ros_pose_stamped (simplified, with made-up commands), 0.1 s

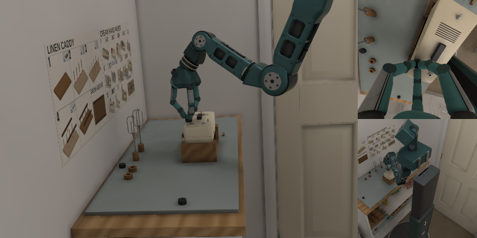R 484 -183 155, 0 0 -100, -99 14 0, 8, tips 0 -14 152, 9 5 151, -12 7 153. Base. Camera 311 1291 527, 13 -96 -25, -99 -12 -8
pose: {position: {x: 0.4839, y: -0.1828, z: 0.1551}, orientation: {x: -0.656, y: 0.754, z: 0.002, w: 0.001}}
gripper: {position: 0.0084}
thumb: {thumb_x: 0.0000, thumb_y: -0.0135, thumb_z: 0.1524}
index: {index_x: 0.0090, index_y: 0.0052, index_z: 0.1509}
middle: {middle_x: -0.0117, middle_y: 0.0068, middle_z: 0.1526}
base: {forward: 0.0000, left: 0.0000, turn_left: 0.000}

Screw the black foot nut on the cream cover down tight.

pose: {position: {x: 0.4839, y: -0.1828, z: 0.1581}, orientation: {x: -0.755, y: 0.656, z: 0.002, w: 0.000}}
gripper: {position: 0.0133}
thumb: {thumb_x: 0.0000, thumb_y: -0.0131, thumb_z: 0.1523}
index: {index_x: 0.0157, index_y: 0.0090, index_z: 0.1544}
middle: {middle_x: -0.0119, middle_y: 0.0063, middle_z: 0.1520}
base: {forward: 0.0002, left: 0.0000, turn_left: 0.000}
